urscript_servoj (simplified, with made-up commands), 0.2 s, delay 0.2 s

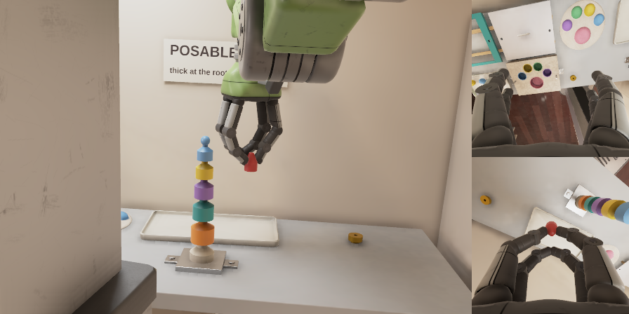R joints -19 -9 64 53 128 138 17, 495 -53 940, 1 1 -100, -64 77 0, 10, tips 18 -10 146, 18 15 146, -18 6 143, -18 -4 143. L joints 26 -39 87 66 63 -152 128, 387 344 987, 0 0 -100, 0 -100 0, 126, tips 18 74 147, 18 -74 147, -18 -74 147, -18 74 147. Torso joints 777. Base. Camera -271 -229 1115, 94 24 -23, 26 -97 4
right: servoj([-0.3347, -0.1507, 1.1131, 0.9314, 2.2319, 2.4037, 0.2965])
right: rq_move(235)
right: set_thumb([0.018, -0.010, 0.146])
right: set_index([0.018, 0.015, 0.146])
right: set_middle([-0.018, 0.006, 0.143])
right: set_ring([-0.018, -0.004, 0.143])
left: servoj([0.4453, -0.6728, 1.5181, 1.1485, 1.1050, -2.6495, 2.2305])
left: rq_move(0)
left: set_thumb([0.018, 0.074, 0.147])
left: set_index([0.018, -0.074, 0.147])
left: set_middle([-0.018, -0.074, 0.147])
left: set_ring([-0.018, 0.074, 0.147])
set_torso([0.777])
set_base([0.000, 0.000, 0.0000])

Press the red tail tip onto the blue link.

right: servoj([-0.4785, -0.3692, 1.4785, 0.9119, 1.9845, 2.7138, 0.1933])
right: rq_move(255)
right: set_thumb([0.018, 0.013, 0.133])
right: set_index([0.018, -0.020, 0.127])
right: set_middle([-0.018, -0.019, 0.127])
right: set_ring([-0.018, 0.021, 0.127])
left: servoj([0.4448, -0.6717, 1.5171, 1.1487, 1.1042, -2.6487, 2.2303])
set_base([0.000, 0.000, -0.0002])
